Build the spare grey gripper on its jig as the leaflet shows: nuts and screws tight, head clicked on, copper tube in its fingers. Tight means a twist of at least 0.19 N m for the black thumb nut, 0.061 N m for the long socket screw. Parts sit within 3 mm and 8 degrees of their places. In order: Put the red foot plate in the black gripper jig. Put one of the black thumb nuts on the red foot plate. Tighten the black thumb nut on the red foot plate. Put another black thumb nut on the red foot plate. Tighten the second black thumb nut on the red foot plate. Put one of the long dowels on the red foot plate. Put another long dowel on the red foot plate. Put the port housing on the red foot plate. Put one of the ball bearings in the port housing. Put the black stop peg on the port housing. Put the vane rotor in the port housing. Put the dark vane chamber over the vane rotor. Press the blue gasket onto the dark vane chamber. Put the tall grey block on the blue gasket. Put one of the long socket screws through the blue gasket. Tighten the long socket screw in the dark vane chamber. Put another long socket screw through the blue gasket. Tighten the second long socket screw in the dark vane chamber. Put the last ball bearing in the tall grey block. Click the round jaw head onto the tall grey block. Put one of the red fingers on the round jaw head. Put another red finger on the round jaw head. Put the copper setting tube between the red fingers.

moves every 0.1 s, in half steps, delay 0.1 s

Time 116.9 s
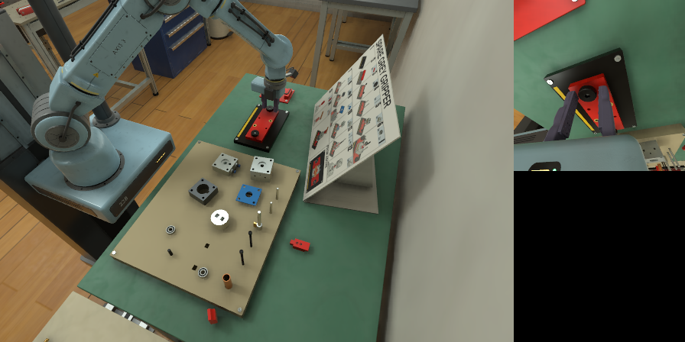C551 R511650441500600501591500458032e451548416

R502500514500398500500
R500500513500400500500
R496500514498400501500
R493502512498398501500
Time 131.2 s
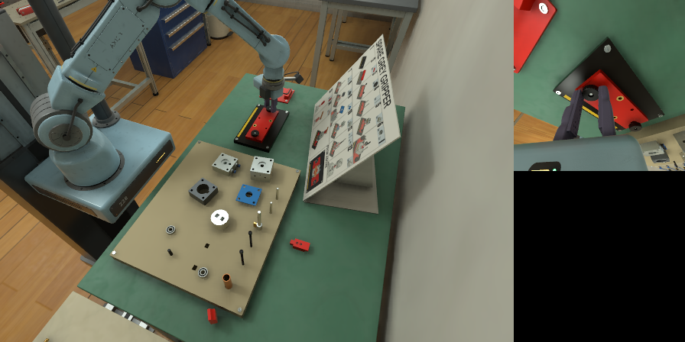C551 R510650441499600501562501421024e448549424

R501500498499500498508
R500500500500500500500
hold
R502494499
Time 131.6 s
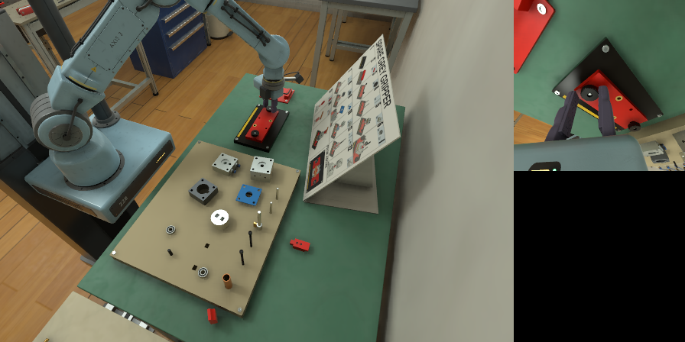C551 R510650441500600501562501421032e447549424

R504476493500498500500
R514462477500494500500
R532466445500482500500
R548478417500472500500
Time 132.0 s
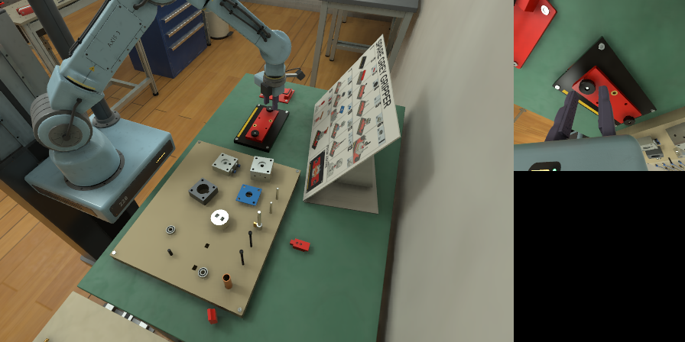C551 R511646438500600501563500423032e447547422

R557484404500468500500
R553484405498466501495
R548482402498466501500
R540482403500466500500
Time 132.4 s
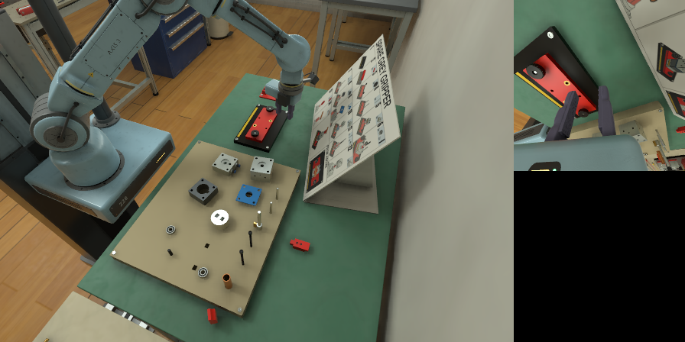C551 R523641419500600500580500440031e453547409

R529482395500464500500
R516482393500464500500
R496482395500464500500
R481482395498464501500
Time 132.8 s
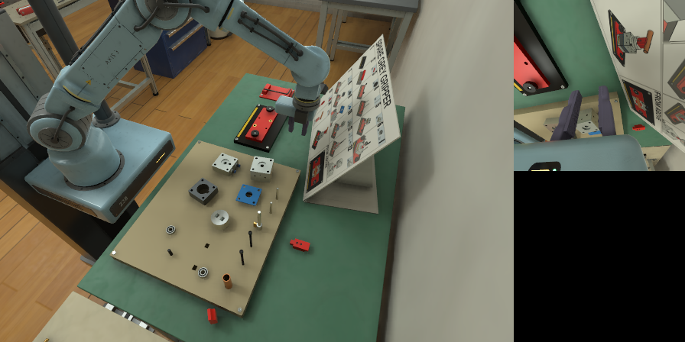C551 R529637396500600501593500463027e457547394

R467480397498466501500
R456482402500466500500
R451482404500468500500
R449486407501468502500
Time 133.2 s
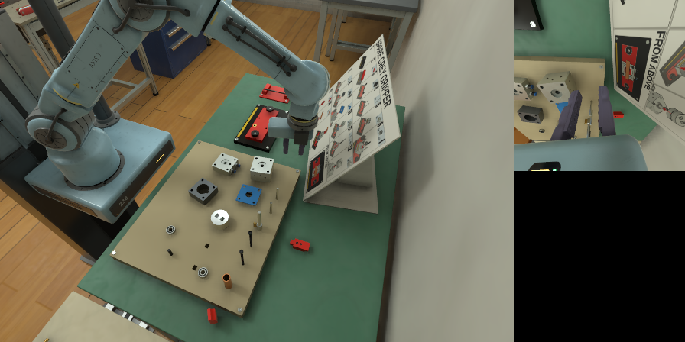C551 R523633374500600501599500490027e452541380

R451498414501470502500
R461514432500476500500e481490451
R477526459498486501500
R491528484
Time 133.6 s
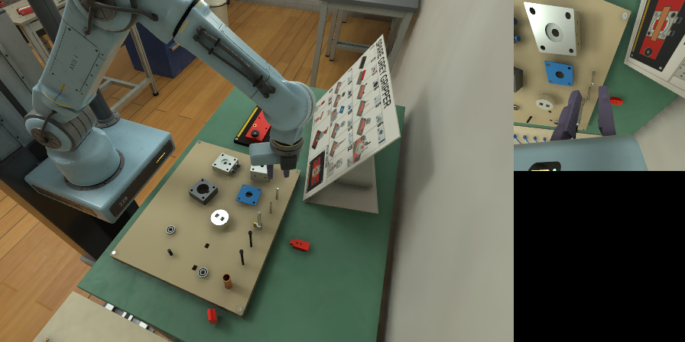C551 R513633355500600501599500512027e446536369

R498520499
R499508498
hold
hold
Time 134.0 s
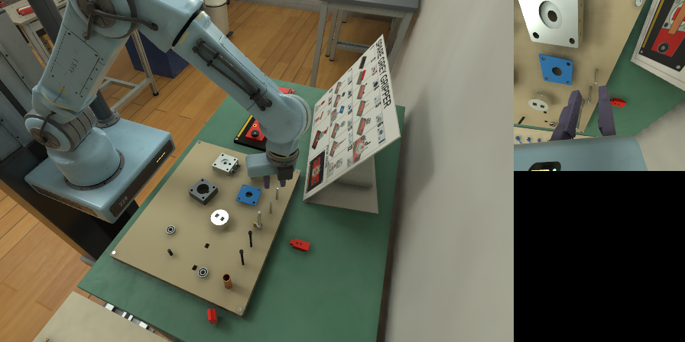C551 R512637353500600500599500514027e447538367

hold
R499514504500500500487
R497530505
R497530503
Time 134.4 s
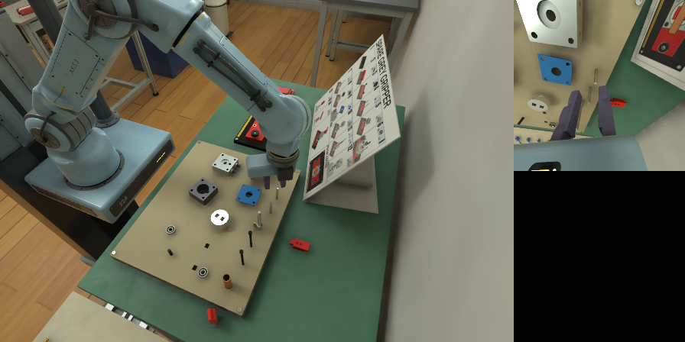C551 R512638353500600500599500514026e448538367

R496522501
R498510501
R500504500
hold
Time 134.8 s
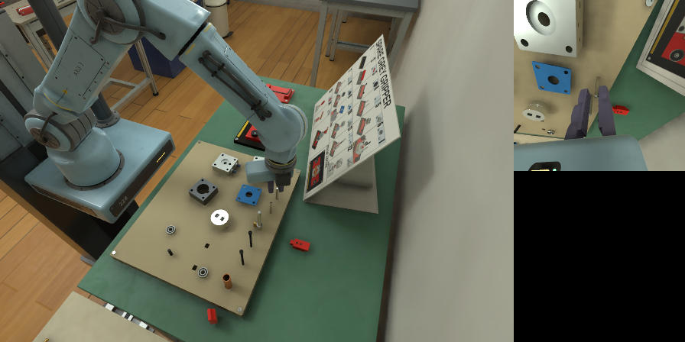C551 R511643354500600500599500514014e449540367

R500500500500500500486
hold
hold
hold
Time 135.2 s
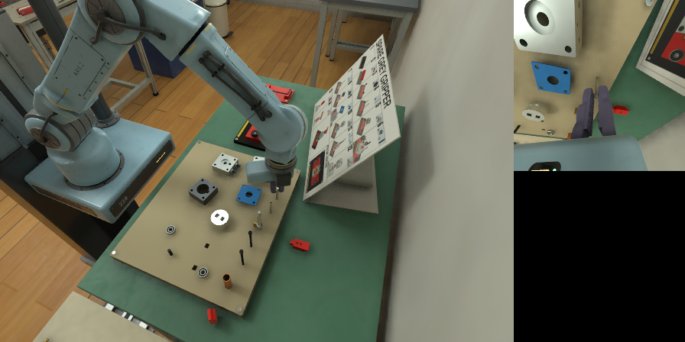C551 R511643354500600500599500514006e449540367

hold
hold
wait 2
R500470500
R499440504
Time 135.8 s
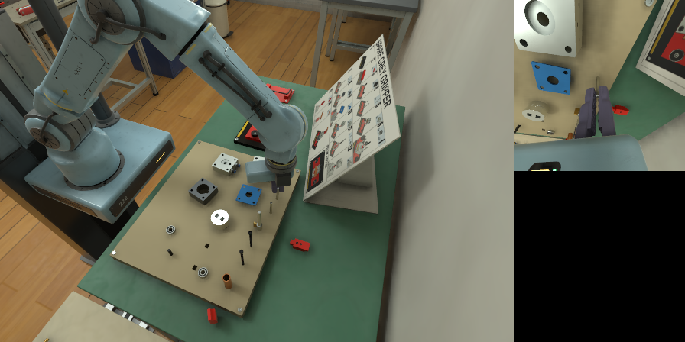C551 R511643354500600500599500514005e449540367

R497420520
R497420540
R495442568
R492470592
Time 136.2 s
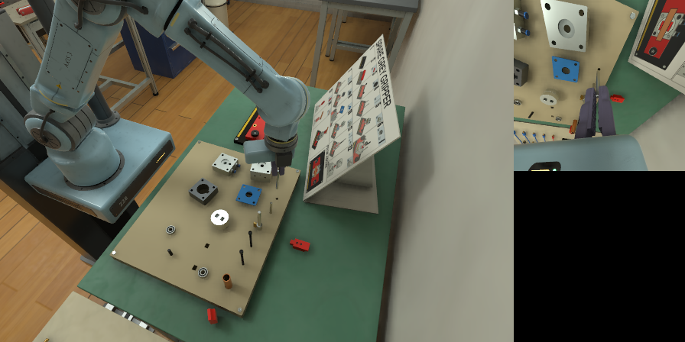C551 R511627358500600500599500514005e443533371

R491492603
R492496605502502499500
R492498607
R492498605
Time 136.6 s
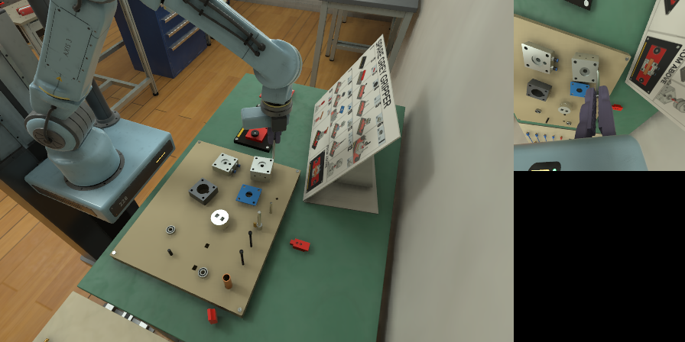C551 R509623380500600500599500513005e439529381

R492498605
R492498605
R491502603
R490510601e504508541
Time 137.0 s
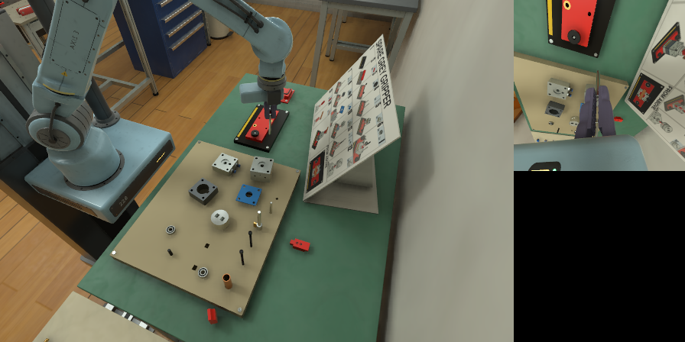C551 R507623403500600500599500513005e438529392

R493532581e514516533
R498552555e523522529
R498550530e520520519
R499536511e515514508
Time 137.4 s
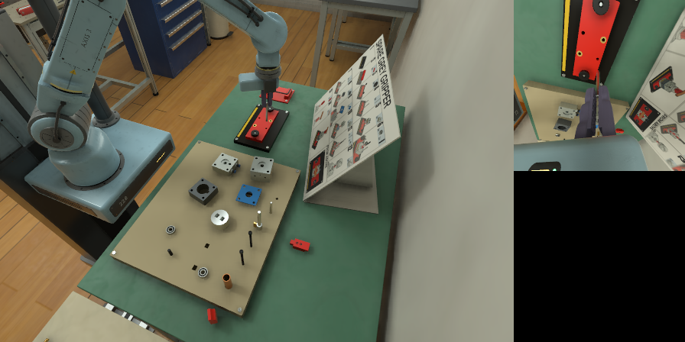C551 R505630421500600500599500513005e441532400

R499520502
R500510500
hold
hold
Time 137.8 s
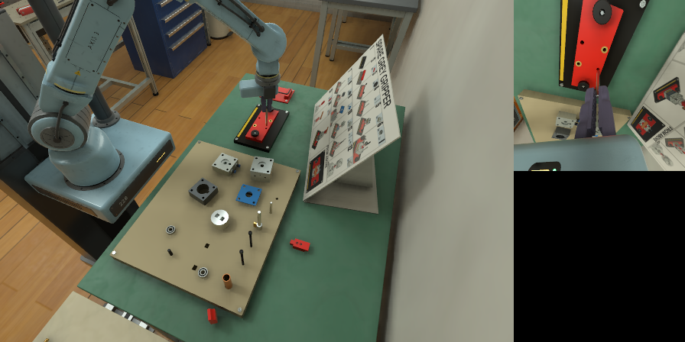C551 R505635422500600501599500513005e443534401

hold
R500506500502500499500
R498512499504500499500
R499514496
R499512496
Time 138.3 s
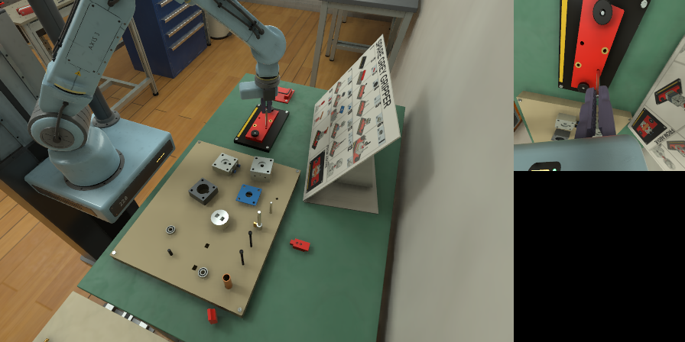C551 R505636422500600502599500513005e444535401

R499516498
R500518500
R500512500
hold
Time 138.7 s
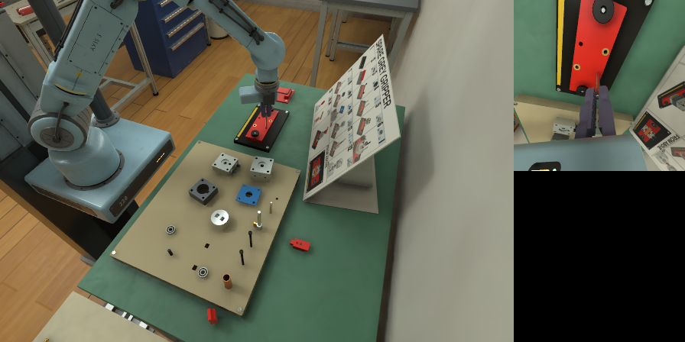C551 R505640422500600502599500513005e445536401

hold
R500502500500500500514
R500502500500500500507
R500502500
